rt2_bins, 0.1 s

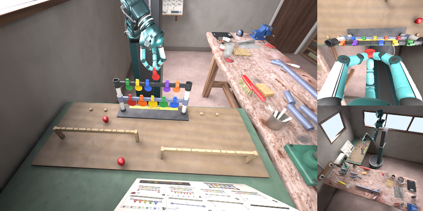R 342 175 292, 4 10 -99, -38 -92 -11, 8, tips 0 -15 151, 14 8 152, -6 3 148. Base. Camera 888 318 612, -69 -16 -71, -23 97 1

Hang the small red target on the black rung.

0 127 131 124 123 123 130 255 128 129 128 127 127 128 129 128 128 128 128 128
